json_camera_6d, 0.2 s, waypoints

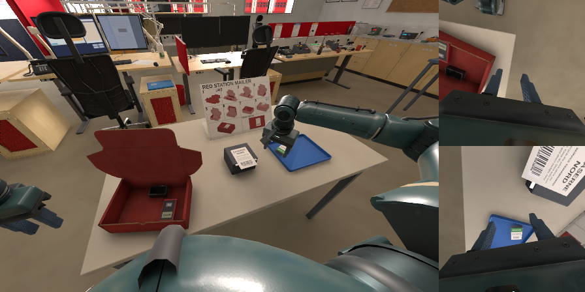R 228 17 596, 13 61 78, -79 -41 45, 72. L -420 190 350, 1 73 68, -96 19 -19, 40. Base. Head -16 43. Camera 549, 0 -73 -68
{"right": {"position": [0.228, 0.017, 0.596], "rotation": [-0.595, 0.679, -0.429, -0.792, -0.408, 0.454], "gripper": 0.072}, "left": {"position": [-0.420, 0.190, 0.350], "rotation": [0.272, 0.657, -0.703, -0.962, 0.190, -0.195], "gripper": 0.040}, "base": [0.000, 0.000, 0.000], "head": [-0.278, 0.750]}

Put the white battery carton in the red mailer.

{"right": {"position": [0.293, -0.023, 0.659], "rotation": [-0.648, 0.653, -0.392, -0.748, -0.448, 0.490], "gripper": 0.072}, "left": {"position": [-0.419, 0.190, 0.350], "rotation": [0.272, 0.657, -0.703, -0.962, 0.190, -0.195], "gripper": 0.040}, "base": [0.000, 0.000, 0.000], "head": [-0.276, 0.750]}
